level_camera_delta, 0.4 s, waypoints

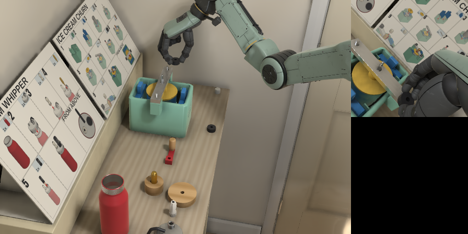R 37 852 1449, 1 100 -1, -100 1 -8, 20, tips 20 39 148, 31 79 150, 7 76 149, -14 52 68. Camera 1068, 2 60 80, 100 -4 0

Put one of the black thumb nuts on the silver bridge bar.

R474506497500498501485t501514495i499492498m500493497r500499501
